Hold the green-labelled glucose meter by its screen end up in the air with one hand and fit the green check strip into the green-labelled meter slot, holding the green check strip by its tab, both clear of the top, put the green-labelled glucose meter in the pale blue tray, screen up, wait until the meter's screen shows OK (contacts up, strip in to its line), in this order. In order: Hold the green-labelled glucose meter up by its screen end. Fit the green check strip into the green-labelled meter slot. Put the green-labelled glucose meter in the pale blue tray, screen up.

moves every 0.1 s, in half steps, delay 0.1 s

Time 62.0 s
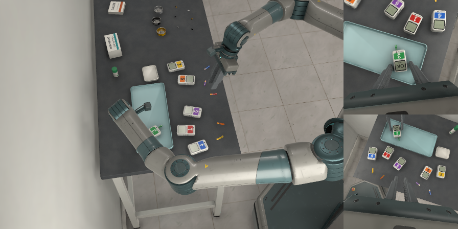C557 R529822491471595491469500595020e614774548 L462855453524596516555500416060e501781377

hold
hold
L504484500
L504468500
L511440498
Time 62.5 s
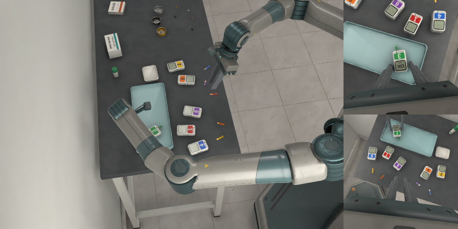C557 R528822491471595491469500595020e614774548 L462854453525596516555500416060e501781377

L518418496
L530404494e496458475
L540406491e498460471
L541424492e498468476
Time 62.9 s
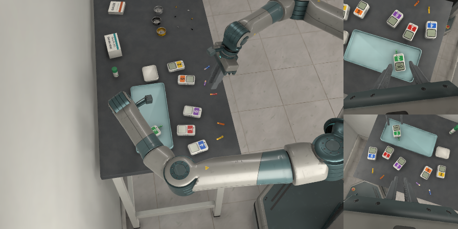C557 R529822491471595491469500595020e614774548 L465841452524596516555500416060e500776373

L534446494e499480485
L522470498
hold
hold
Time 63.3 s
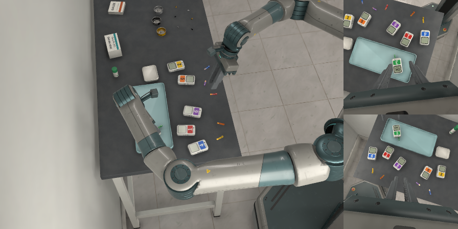C557 R529822491471595491469500595020e614774548 L470833451524596516555500416060e500771369

hold
hold
hold
hold
